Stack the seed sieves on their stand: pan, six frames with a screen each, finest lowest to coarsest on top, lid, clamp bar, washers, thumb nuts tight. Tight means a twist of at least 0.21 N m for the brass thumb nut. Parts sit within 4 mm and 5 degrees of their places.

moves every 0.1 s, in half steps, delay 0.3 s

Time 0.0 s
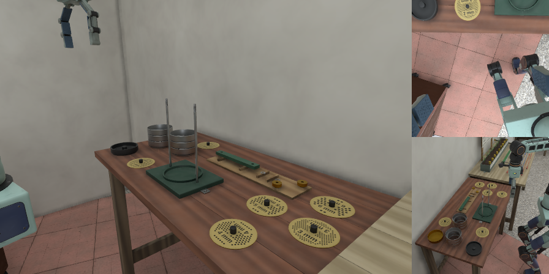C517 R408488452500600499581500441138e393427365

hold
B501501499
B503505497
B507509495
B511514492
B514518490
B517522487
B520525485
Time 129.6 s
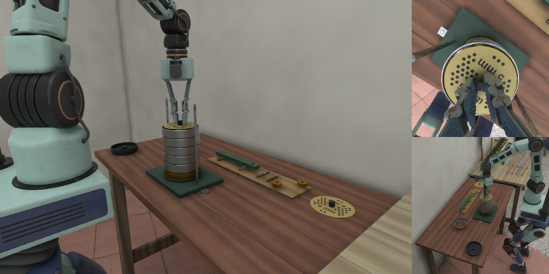C517 R478544452500600500600500497013e431429392

R500502500
hold
hold
R500500500500500500531
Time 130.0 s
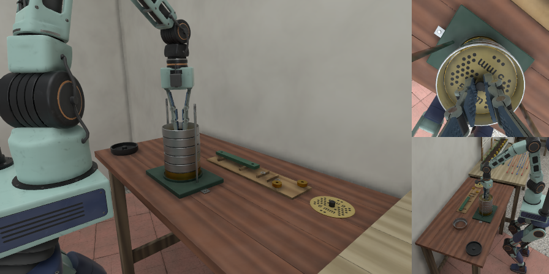C517 R478550452500600500600500497013e431430395

hold
hold
hold
hold
hold
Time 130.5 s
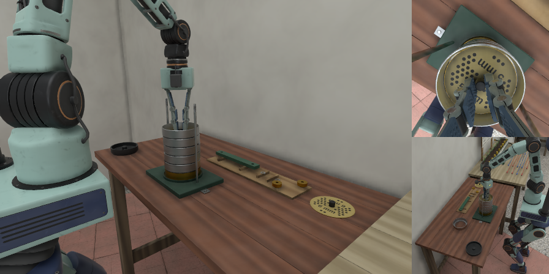C517 R478550452500600500600500497019e431430395

R500492500
R500480500
R500458500
R500434500
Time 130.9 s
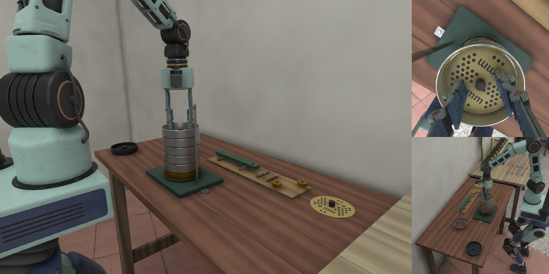C517 R478550452500600500600500497045e431430395

R500416504
R499410513
R498418527
R497434537
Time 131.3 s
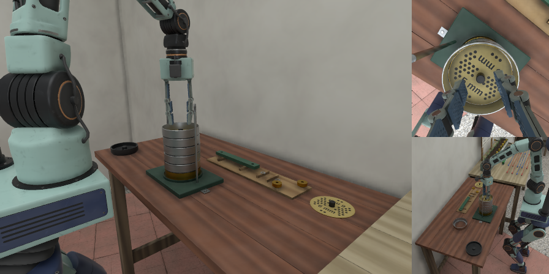C517 R478541452500600500600500497045e431429390

R497452552
R495470564
R495488576
R496504585
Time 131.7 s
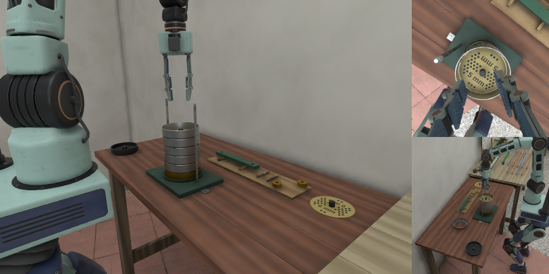C517 R478523457500600500600500497044e430428386

R496518588e499530581
R495530586
R495542583
R496556580
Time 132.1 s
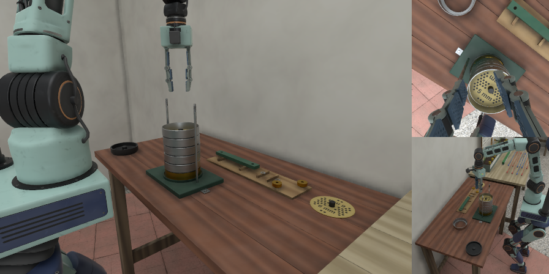C517 R477519473500600499600500497044e431431400

R497568578
R496578573
R498584569
R498588565
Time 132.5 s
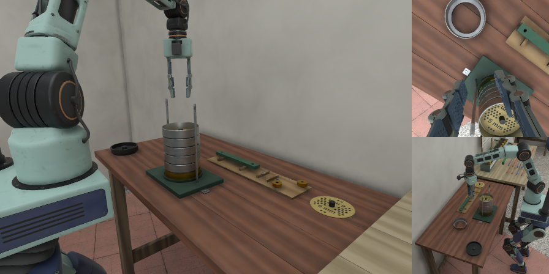C517 R475528491500600499600500497044e431440417

R499592562
R498594560
R498592550
R499590536e504554540
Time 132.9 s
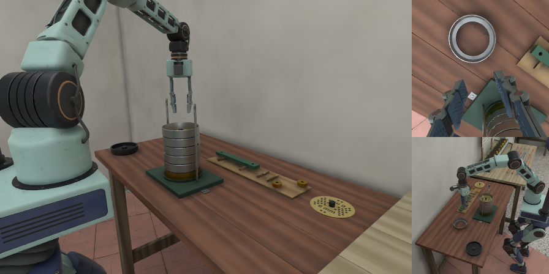C517 R474546506500600499600500497044e434452432

R499572522e501540528
R501548509e500522514
R501526502
R500512500
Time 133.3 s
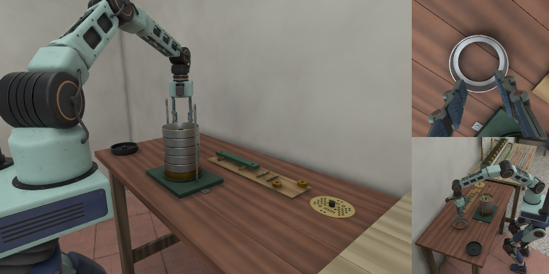C517 R474567517500600499600500497044e436466444

hold
hold
hold
R500504500500500500540
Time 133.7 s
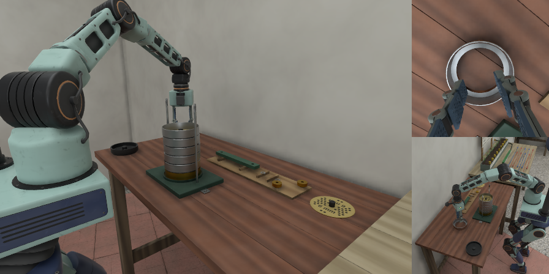C517 R473574518500600500600500497044e436470446

R500510500500500500540
R500516500500500500540
R500516500500500500540
R500516500500500500540
R500516500500500500540
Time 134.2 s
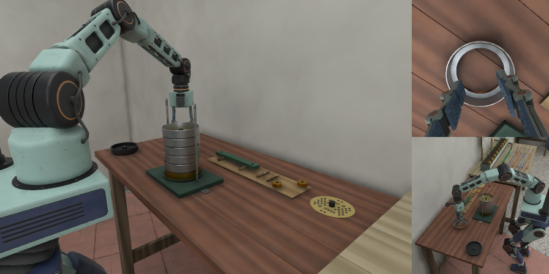C517 R473575518500600500600500497056e436470446

R499516498500500500540
R499516498500500500527
R500516500
R503516501
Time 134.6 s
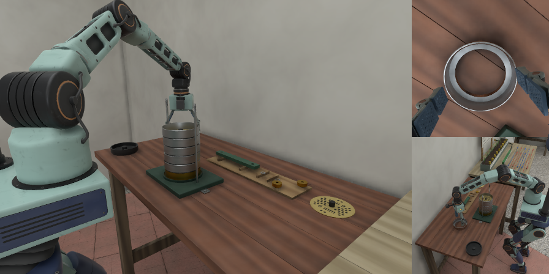C517 R473578518500600500600500497111e436472447

R500516500
R500518500
R500522500
R500526500
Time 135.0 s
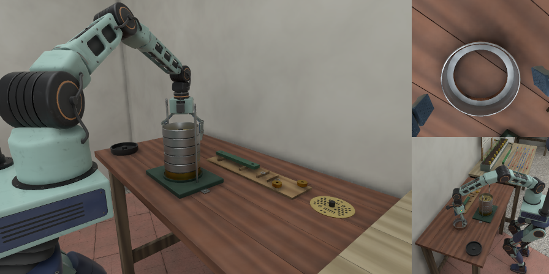C517 R473582518500600500600500497138e437473448

R500526500
R500522500
hold
R498502501
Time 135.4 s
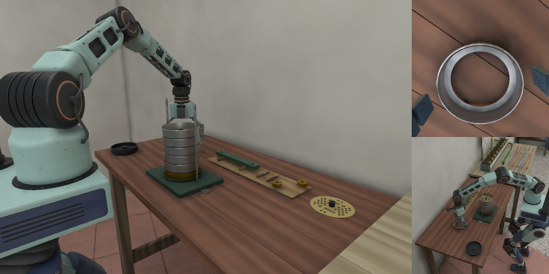C517 R473587518500600500600500497138e437475449

hold
hold
R500500500500500500460
R500500500500500500460
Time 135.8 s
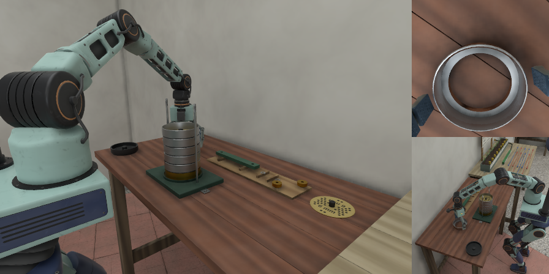C517 R473590518500600500600500497138e437477450

R500500500500500500460
R500500500500500500460
R500500500500500500490
R500500500500500500490
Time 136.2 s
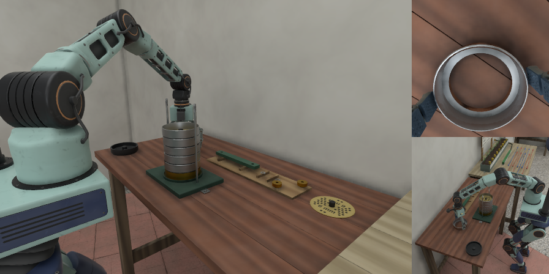C517 R473590518500600500600500497121e437477450

R500498500500500500490
R500488500
R500474500
R500450496
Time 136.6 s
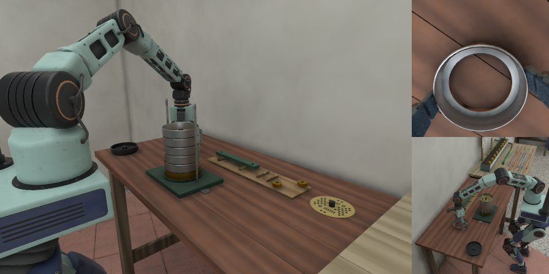C517 R473590518500600500600500497119e437477450

R501428490
R502410477
R503402463
R503396456e485432453
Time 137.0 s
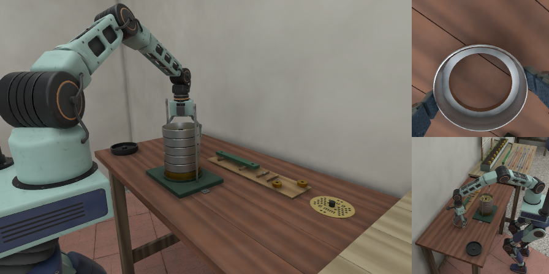C517 R473582517500600500600500497119e437473448

R504396453e484438451
R502402454e487444449
R504400453e491448447
R503402451e492452446
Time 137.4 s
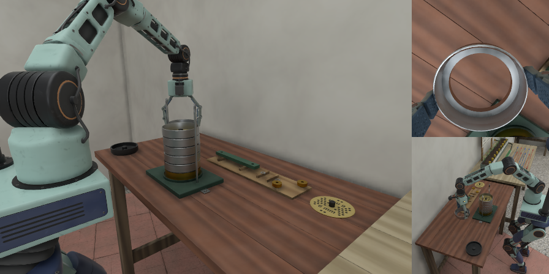C517 R474560510500600501600500497119e435459439

R503404448e492454446
R504410446
R503418441
R504430434
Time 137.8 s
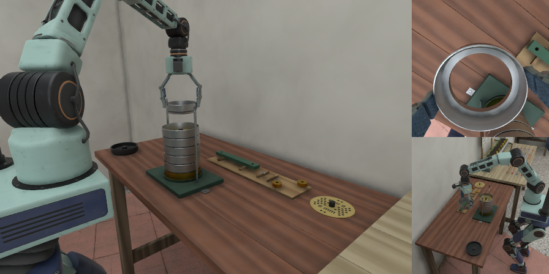C517 R475538499500600501600500497119e432447426

R504440427
R506452423
R506464419
R507476413
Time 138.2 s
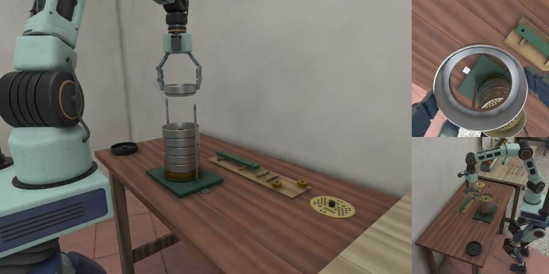C517 R476521485500600500600500497119e431437412

R505486410
R505502417
R505520429
R505544447
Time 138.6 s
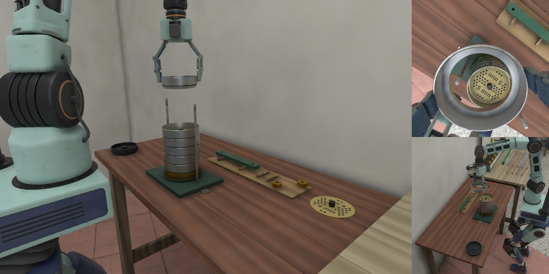C517 R477514467500600501600500497119e430430395

R503562467
R500576486
R500580496
R500562500
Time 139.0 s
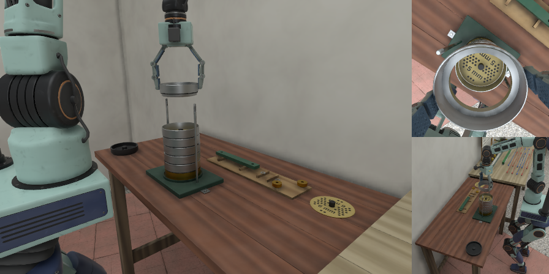C517 R479520453500600500600500497119e430427383

R500538500
R500516500
hold
hold
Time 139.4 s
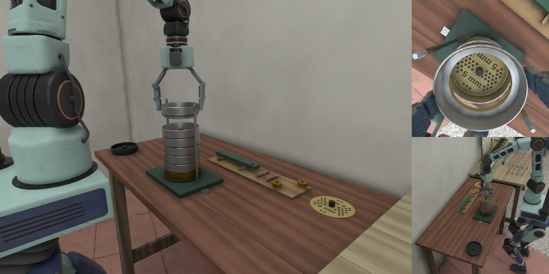C517 R479536452500600499600500497119e431428387

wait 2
R498510501
R497522499
R498530501
R498532501
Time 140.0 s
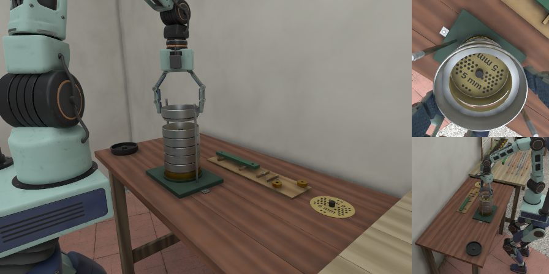C517 R479537452500600500600500497119e431428388

R498526501
R499518498
hold
hold
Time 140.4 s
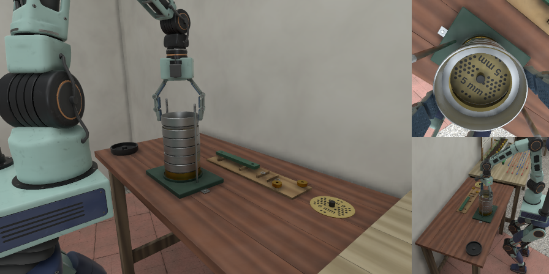C517 R478544452500600499600500497119e431429391

R500502500500500500519
hold
hold
hold
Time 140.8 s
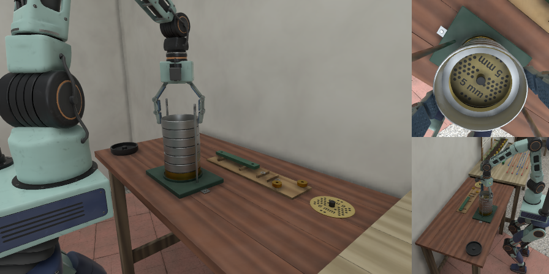C517 R478545451500600500600500497119e431429392

R501496502
R503486501
R502474499
R506454494
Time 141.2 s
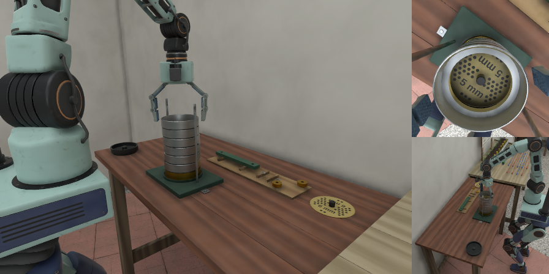C517 R478545451500600500600500497138e431429393

R514436492
R528434488
R536442482
R547456478
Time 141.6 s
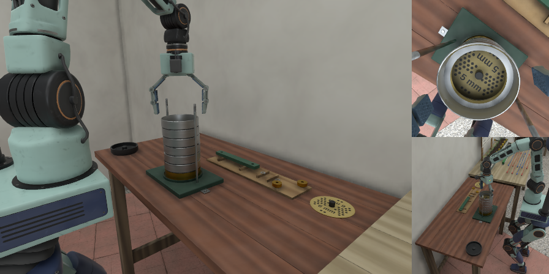C517 R479537451500600500600500497138e431428389

R560468472
R573484466
R583496460e516508530
R592506455e523512540
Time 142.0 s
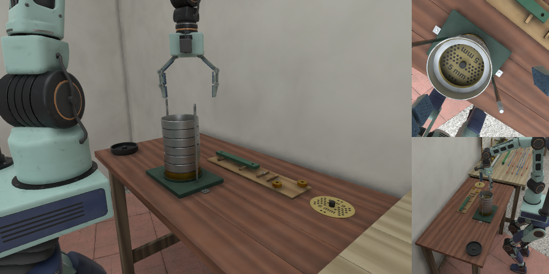C517 R488526447500600500600500497138e432427385

R595512455
R595518455
R593524456
R591532457
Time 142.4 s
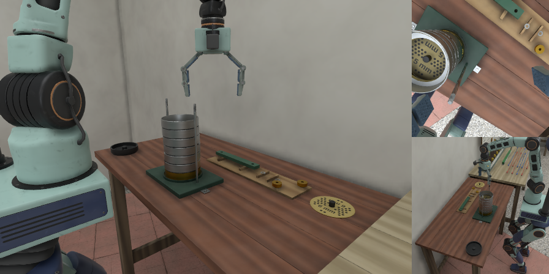C517 R507525438499600500600501497138e436429391

R591538457
R591544457
R587546458
R583548460
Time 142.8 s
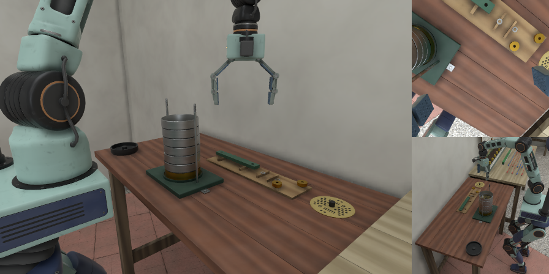C517 R528531429499600500600501497138e447434400

R583552460
R583556463e571552512
R583554463e571556508
R584554462
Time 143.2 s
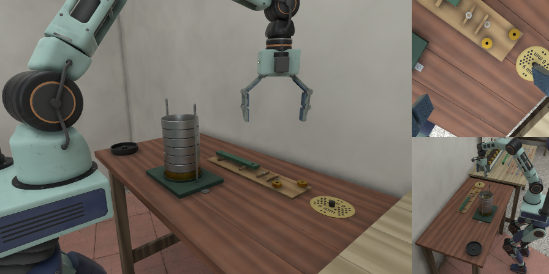C517 R548542419499600500600501497138e463443406

R586554460
R584556462
R578556466
R559560473
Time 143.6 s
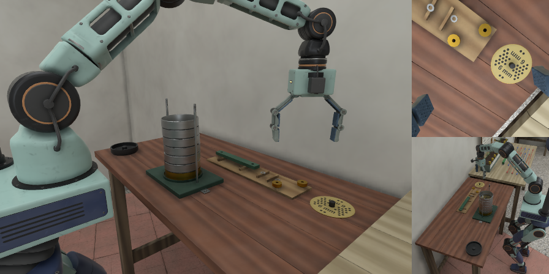C517 R566554411499600500600501497138e481456407

R540562485
R520550495
R509534499
R501516502
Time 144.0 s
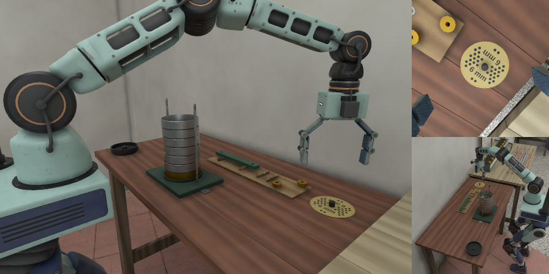C517 R581567404498600500600502497138e496472403

hold
hold
hold
R498506501500500500460
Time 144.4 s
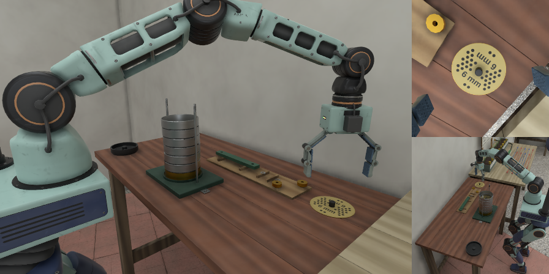C517 R583574403500600500600500497138e499477402

R497514499500500500460
R497520499500500500460
R497520499500500500460
R498520501500500500460
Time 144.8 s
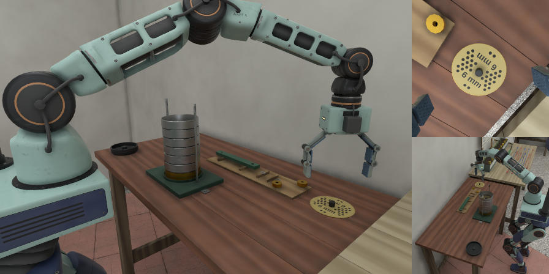C517 R583574404500600500600500497135e499477402

R498520501500500500460
R498522501500500500460e501510509
R498524501500500500462
R500532500
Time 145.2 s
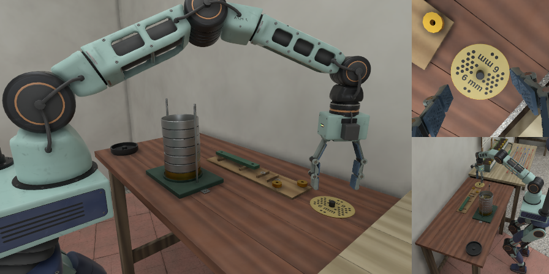C517 R582579404500600500600500497082e500478402

R500538500
R500534500
R500524500
R500512500
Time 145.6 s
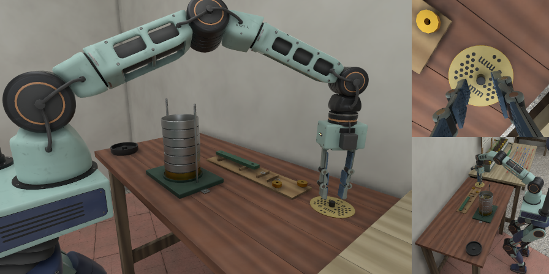C517 R582585404500600500600500497036e501481404

R500504500
hold
hold
R500500500500500500464
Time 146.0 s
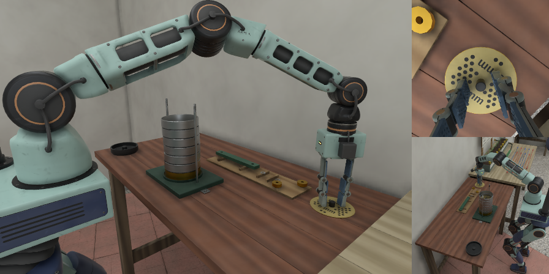C517 R582590404500600500600500497036e502483404

hold
hold
hold
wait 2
R500498500
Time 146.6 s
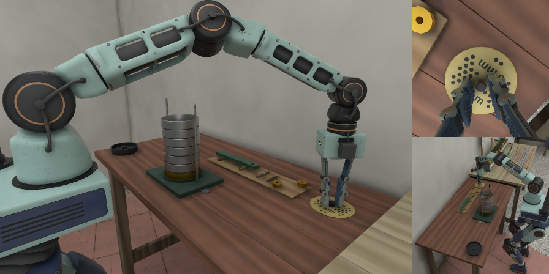C517 R582590404500600500600500497016e502483404

R500488500
R500476500
R494454501
R485436507
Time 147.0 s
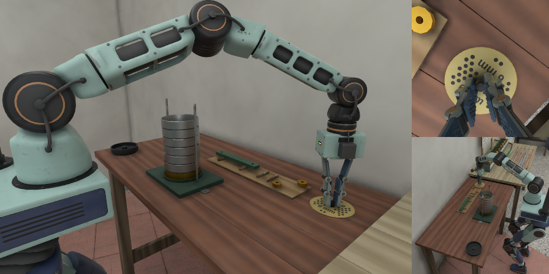C517 R582590404500600500600500497013e502483404

R464428518
R443428529e443430526
R430432534
R423436536
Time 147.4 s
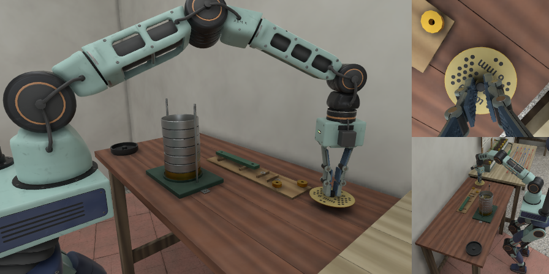C517 R580580404500600500600500497013e499477404

R422436537
R422436537
R423434539
R422434537e424448503
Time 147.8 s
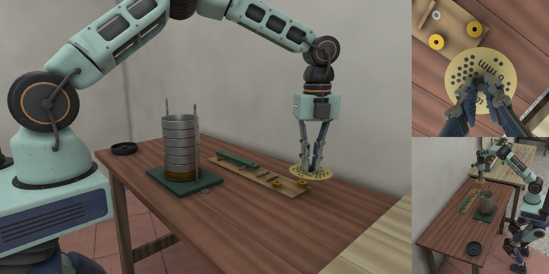C517 R566565411501600500600499497013e484460408

R422436537
R421436540
R423436536
R423436539
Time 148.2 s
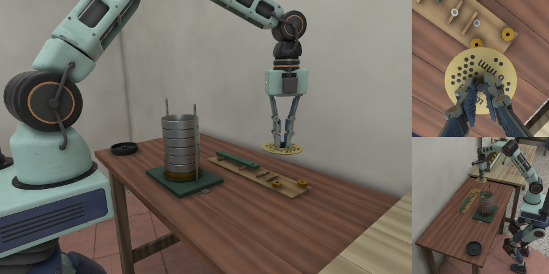C517 R549550419501600500600499497013e467447409

R423434539
R422436537
R420438538
R419442541
